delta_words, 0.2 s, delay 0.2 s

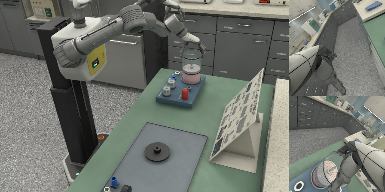R 227 749 1497, -1 100 2, 100 1 -1, 104, tips 8 -14 131, 25 111 135, 6 110 135, -11 107 132. L 153 680 1890, -1 100 0, -100 -1 -5, 104, tips 9 10 133, 25 -112 135, 7 -113 135, -11 -113 131. Base. Camera 954, -4 56 83, 100 7 0

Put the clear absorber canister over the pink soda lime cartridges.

R left 1 down 9 away 1 tipaway 0 close 11t498510501i499489503m501495500r500498500 L right 0 B500500500
